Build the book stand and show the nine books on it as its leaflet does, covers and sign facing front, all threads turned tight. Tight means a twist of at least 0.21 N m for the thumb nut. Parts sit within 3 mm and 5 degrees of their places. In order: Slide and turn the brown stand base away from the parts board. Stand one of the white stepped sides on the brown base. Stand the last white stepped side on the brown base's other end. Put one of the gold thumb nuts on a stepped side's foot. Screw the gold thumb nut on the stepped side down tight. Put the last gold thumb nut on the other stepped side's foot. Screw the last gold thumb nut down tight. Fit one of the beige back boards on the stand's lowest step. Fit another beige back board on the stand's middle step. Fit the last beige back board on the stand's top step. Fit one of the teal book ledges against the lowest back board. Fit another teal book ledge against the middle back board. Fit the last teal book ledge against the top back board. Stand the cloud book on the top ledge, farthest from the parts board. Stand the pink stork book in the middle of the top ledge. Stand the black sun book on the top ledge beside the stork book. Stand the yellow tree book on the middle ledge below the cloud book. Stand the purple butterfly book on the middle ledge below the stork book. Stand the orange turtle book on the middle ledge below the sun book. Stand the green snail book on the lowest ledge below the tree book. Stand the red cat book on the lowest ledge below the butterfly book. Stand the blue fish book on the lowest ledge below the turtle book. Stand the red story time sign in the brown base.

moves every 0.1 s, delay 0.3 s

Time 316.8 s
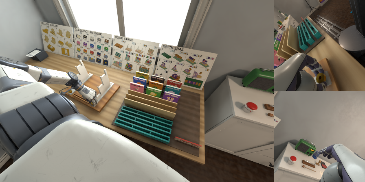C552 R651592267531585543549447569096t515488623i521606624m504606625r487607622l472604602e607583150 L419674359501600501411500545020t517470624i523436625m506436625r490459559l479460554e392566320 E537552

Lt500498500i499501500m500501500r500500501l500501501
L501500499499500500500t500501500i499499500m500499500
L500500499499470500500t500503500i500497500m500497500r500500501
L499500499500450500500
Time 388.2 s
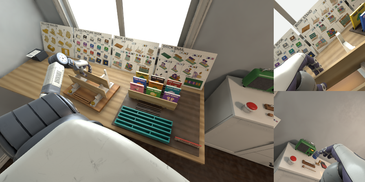C552 R651593267531585543549447569096t515488623i521606624m504606625r487607622l472604602e607583150 L409642403503600507452507412023t515472625i523435625m506435625r490459561l479461557e405609300 E537552

Lr500499502
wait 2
L500489500
L501477499
L506464497
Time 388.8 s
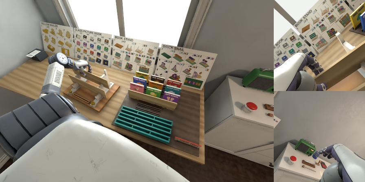C552 R651593267531585543549447569096t515488623i521606624m504606625r487607622l472604602e607583150 L409642403503600507452507412023t515472625i523435625m506435625r490460566l478461559e405609300 E537552

L514463492500499499500
L528470485
L542485478
L551497475500499500500
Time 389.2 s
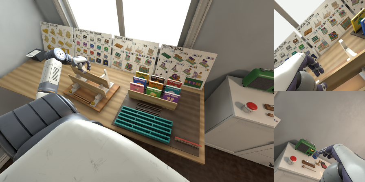C552 R651593267531585543549447569096t515488623i521606624m504606625r487607622l472604602e607583150 L411632402503600507453508412023t515472625i523435625m506435625r490460566l478461559e404607300 E537552

L553504474500498500500
L552506475500498499500
L553507475
L553507476500499499500e517517488
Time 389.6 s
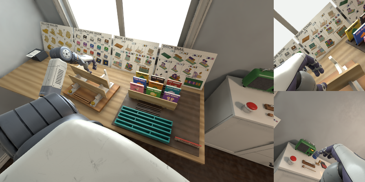C552 R651593267531585543549447569096t515488623i521606624m504606625r487607622l472604602e607583150 L427627394503600508454508411023t515472625i523435625m506435625r490460566l478461559e404610296 E537552

L554507476500498499500e520517490
L553507477e521516493
L554507478500498500500
L554507479500498500500
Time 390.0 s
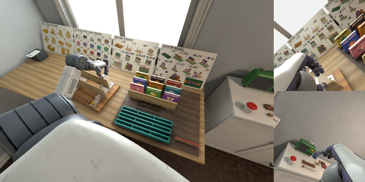C552 R651593267531585543549447569096t515488623i521606624m504606625r487607622l472604602e607583150 L449629384504600508456509410023t515472625i523435625m506435625r490460566l478461559e410617290 E537552

L555506480501498499500
L554507481500498499500
L554507482500498499500
L555506483500498499500
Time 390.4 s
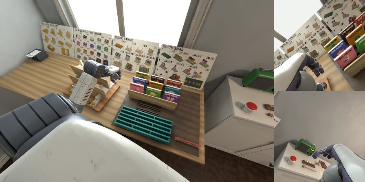C552 R651593267531585543549447569096t515488623i521606624m504606625r487607622l472604602e607583150 L470632376503600509459509409023t515472625i523435625m506435625r490460566l478461559e419623288 E537552

L557506484501498499500
L557507487501498500500
L557508489501498500500
L557511492500497500500
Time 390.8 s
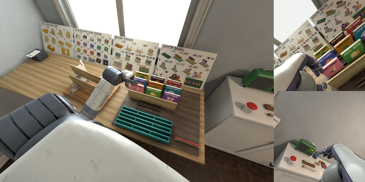C552 R651593267531585543549447569096t515488623i521606624m504606625r487607622l472604602e607583150 L492635369504599509462510408023t515472625i523435625m506435625r490460566l478461559e431629288 E537552

L553517495500497499500e531503508
L545528498501497499500e519501505
L531536501e506500503
L517534501e501500498
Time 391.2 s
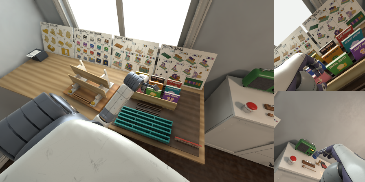C552 R651593267531585543549447569096t515488623i521606624m504606625r487607622l472604602e607583150 L515638365504599510466511407023t515472625i523435625m506435625r490460566l478461559e448633289 E537552

L506526501e497500497
L501514500e497501497
L500506500e498501498
Le499500500
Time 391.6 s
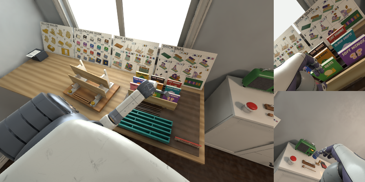C552 R651593267531585543549447569096t515488623i521606624m504606625r487607622l472604602e607583150 L527651366504599511468512406023t515472625i523435625m506435625r490460566l478461559e453633291 E537552

hold
hold
L499507500
L499515500
L499519499
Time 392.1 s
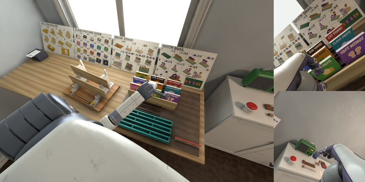C552 R651593267531585543549447569096t515488623i521606624m504606625r487607622l472604602e607583150 L527653366504599511468512406023t515472625i523435625m506435625r490460566l478461559e452633290 E537552

L500518499500499501500t500494500i500504501m500505500
L500515500
L500513500500500500500t500494500i500506500m500506500
L500508500t500494500i500508500m500506500
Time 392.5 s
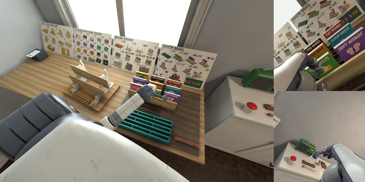C552 R651593267531585543549447569096t515488623i521606624m504606625r487607622l472604602e607583150 L526659365504599511468512406022t515472625i523435625m506435626r490460566l478461559e451633289 E537552

Lt500494500m500506500
Lt500494499i500507499m500506499
Lt500498499m500501499
Lt501490497i499506498m499504498r500500499
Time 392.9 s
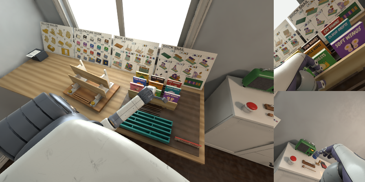C552 R651593267531585543549447569096t515488623i521606624m504606625r487607622l472604602e607583150 L527663365504599511468512406006t515464625i524443626m506443626r490460566l478461559e451633287 E537552

Lt502481493i498509496m499507496r500500497l501500498
Lt503475490i497512495m499510495
Lr500500497l501499497
Li497512495m499510495r500500497
Lr500500497l500500498
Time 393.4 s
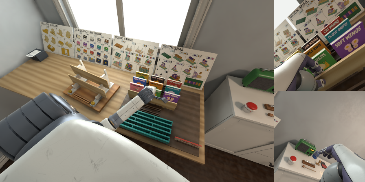C552 R651593267531585543549447569096t515488623i521606624m504606625r487607622l472604602e607583150 L527663365504599511468512406002t515462625i524446626m506445625r490460565l478461559e451633287 E537552

Lr500500497l500500498
hold
Lr500499497l500499498
L500494500
L500484500
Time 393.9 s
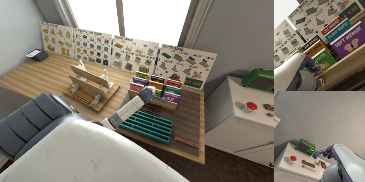C552 R651593267531585543549447569096t515488623i521606624m504606625r487607622l472604602e607583150 L527663365504599511468512406001t515461624i524446626m505445625r490460560l479460554e451633287 E537552

L499471501i496513495r500499498l500499498
L499459502
L497451507
L494447513t503477490r499498499
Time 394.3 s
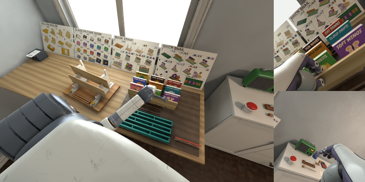C552 R651593267531585543549447569096t515488623i521606624m504606625r487607622l472604602e607583150 L527660365504599511468512406001t515461624i524446626m505445625r490459558l478459553e452633288 E537552

L489448522499501500500e505489535
L484451529499502500500
L477458536499502501500
L472466539499502501500
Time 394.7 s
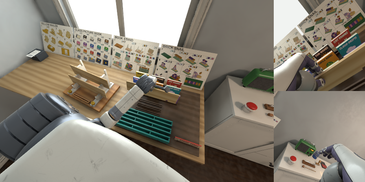C552 R651593267531585543549447569096t515488623i521606624m504606625r487607622l472604602e607583150 L525640369504599512468512406000t515461624i523446626m505446625r490457556l478458551e454632294 E537552

L467473541500502501500
L462478541500502500500
L458482539500502500500
L455486536500502500500
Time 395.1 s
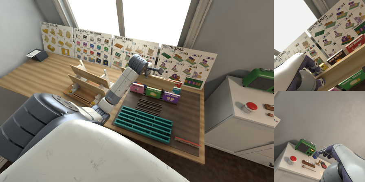C552 R651593267531585543549447569096t515488623i521606624m504606625r487607622l472604602e607583150 L515625383504599510465511407000t515461624i523446626m505446625r489457556l478458551e453626309 E537552

L452488533500502500500
L448489530500502500500
L447489526500503501500
L445489523
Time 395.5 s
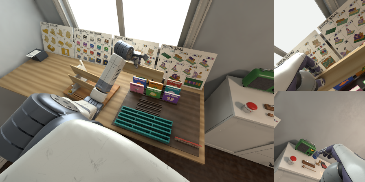C552 R651593267531585543549447569096t515488623i521606624m504606625r487607622l472604602e607583150 L498618398504599510462510408000t515461624i523446626m505445625r489457556l478458551e445620318 E537552

L445489519500502500500
L444490515500502500500
L442489512500502501500
L441489510500502501500
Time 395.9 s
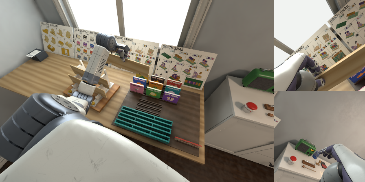C552 R651593267531585543549447569096t515488623i521606624m504606625r487607622l472604602e607583150 L476614408503600509459510409000t515461624i523446626m505446625r489457556l478458551e434614321 E537552

L442489508499502501500e478487500
L441489505t502477490
L441489503500502500500
L440489501500502500500
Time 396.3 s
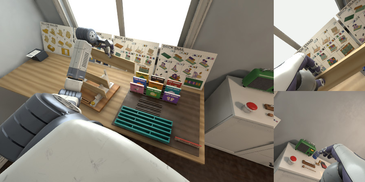C552 R651593267531585543549447569096t515488623i521606624m504606625r487607622l472604602e607583150 L453610412503600509456509411000t515461624i523446626m505445625r489457556l478458551e423608321 E537552

L443494499500502501500
L448503498
L458513498499501501500
L471520498
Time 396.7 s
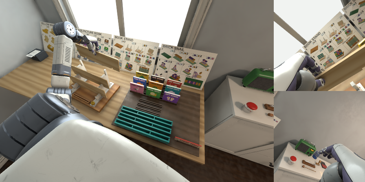C552 R651592267531585543549447569096t515488623i521606624m504606625r487607622l472604602e607583150 L429605413503600508454509412000t514461624i523446626m505445625r489457556l478458551e415603320 E537552

L484524499
L494525499
L498518499
L500509499
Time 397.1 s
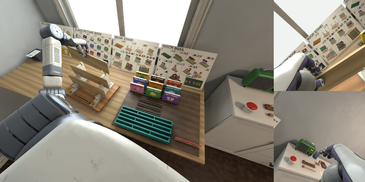C552 R651592267531585543549447569096t515488623i521606624m504606625r487607622l472604602e607583150 L414611412503600507453508412000t514461624i523446626m505445625r489457556l478458551e410601318 E537552

hold
hold
hold
L500500501
